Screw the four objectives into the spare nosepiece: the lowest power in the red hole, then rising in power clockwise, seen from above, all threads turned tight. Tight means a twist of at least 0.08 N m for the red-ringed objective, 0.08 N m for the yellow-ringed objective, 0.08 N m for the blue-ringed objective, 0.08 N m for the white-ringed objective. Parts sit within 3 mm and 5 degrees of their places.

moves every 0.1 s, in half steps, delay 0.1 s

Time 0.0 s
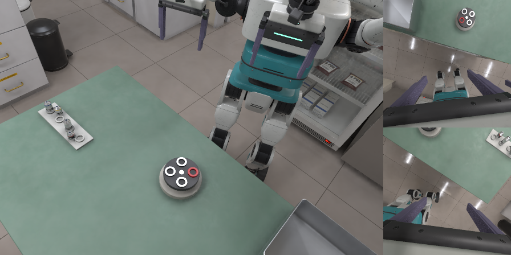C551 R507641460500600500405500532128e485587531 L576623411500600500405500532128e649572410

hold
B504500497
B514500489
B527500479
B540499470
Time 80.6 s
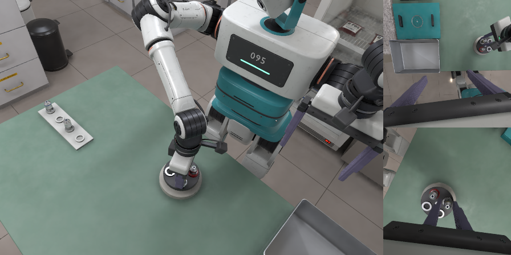C551 R514686351500600500488500401036e486593415 L583623335500600500419500558128e652584341

R500500500500394500500e488516500
R500500500500394500500
R500500500500396500500
R500502500500396500500
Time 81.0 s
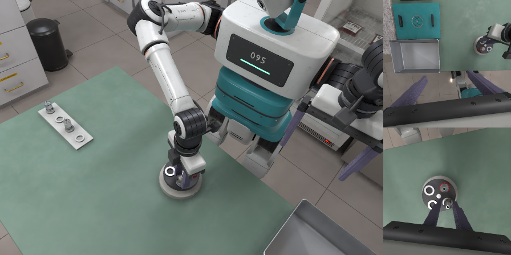C551 R514686351500600500556500417036e483596416 L583623335500600500419500558128e653584341

R500500500500394500500
R500500500500394500500
R500500500500394500500
R500500500500396500500e496512498
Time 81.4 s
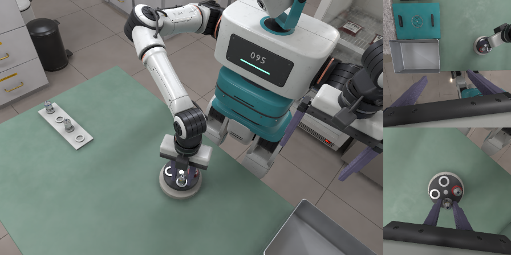C551 R514686351500600500599500484036e481601416 L583623335500600500419500558128e653584341

R500500500500396500500
R500500500500394500500
R500500500500394500500
R500500500502394500500
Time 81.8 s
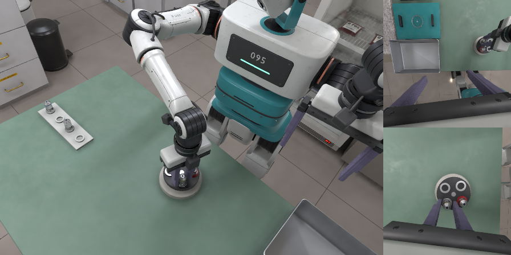C551 R514686351500600499580500561036e479604416 L583623335500600500419500558128e653584341

R500500500502394500500
R500500500500396500500e498506500
R500500500500396500500
R500500500500394500500
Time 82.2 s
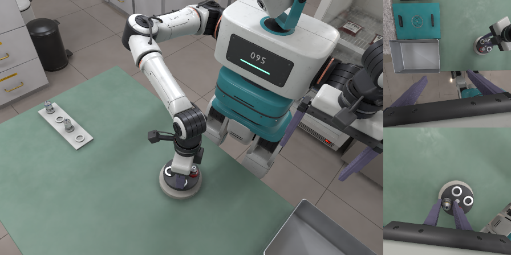C551 R514686351500600500511500599036e478607416 L583623335500600500419500558128e653584341

R500502500500394500500
R500500500500394500500
R500500500500396500500
R500500500500402500500
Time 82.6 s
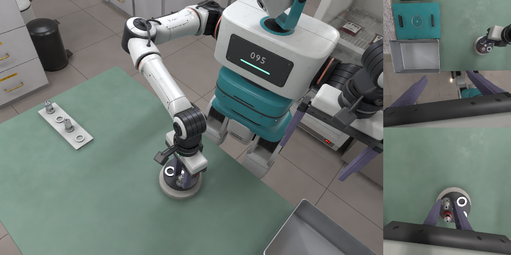C551 R514686351500600500435500576036e477610416 L583623335500600500419500558128e653584341

R500500500500440500500
R500500500500480500500
R500500500
hold
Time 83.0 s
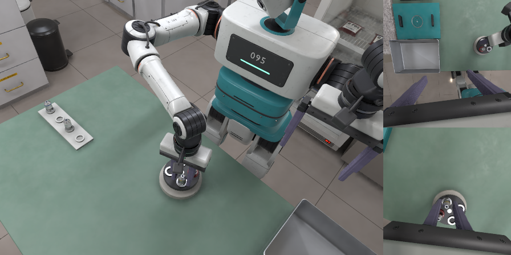C551 R514686351500600500407500537036e477611416 L583623335500600500419500558128e653584341

R500500500500502500464
hold
hold
hold
